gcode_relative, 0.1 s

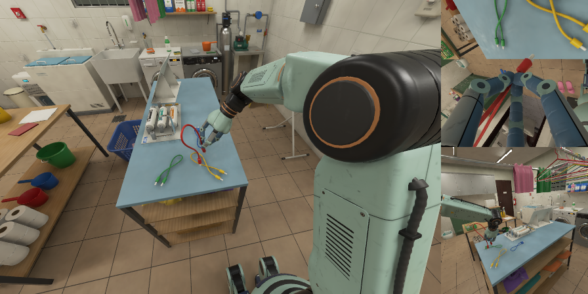R 471 175 207, -5 59 -81, -77 -54 -35, 0, tips 0 -7 148, 4 2 147, -6 8 148. Base. Head -12 46. Camera 54 194 611, 68 -14 -72, -20 -98 0

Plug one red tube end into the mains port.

G91 G1 X0.1 Y0.1 Z2.8
